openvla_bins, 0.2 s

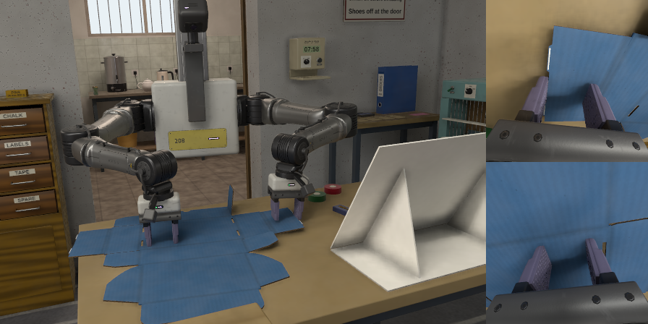R -193 180 1024, 4 97 24, -98 8 -17, 50. L 114 135 1124, -3 97 23, -98 1 -19, 51. Base. Camera 431, -3 -97 -24

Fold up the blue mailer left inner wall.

128 128 128 128 128 128 136 124 117 125 128 129 124 135 128 128 128
